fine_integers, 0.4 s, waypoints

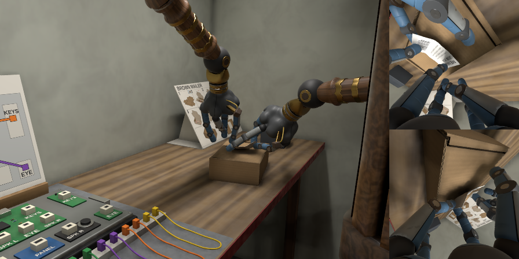R 593 -292 106, 74 3 -67, 67 2 74, 0, tips 0 -7 177, 115 0 177, 0 7 178, -126 0 173. L 678 -210 119, 21 -26 -94, -58 74 -34, 0, tips 0 -27 161, 32 -5 189, -1 -35 190, -32 -3 189. Base. Camera -224 484 401, 82 -53 -22, -54 -84 1
59312,-29193,10595,17036,17620,7800,0,0,-748,17744,11532,4,17712,45,676,17790,-12648,31,17273,67840,-21017,11925,-9809,28214,-4905,0,0,-2668,16118,3197,-484,18909,-133,-3498,18993,-3192,-314,18914,0,0,0

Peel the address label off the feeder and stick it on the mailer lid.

59307,-29242,10586,17035,17620,7805,12,100,558,16912,11523,4,17719,-153,-1233,16560,-12869,32,17125,67830,-21028,9427,-9817,28185,-4952,0,0,-2766,16034,3142,-525,18911,-103,-3205,18956,-3193,-319,18912,-9,3,-1
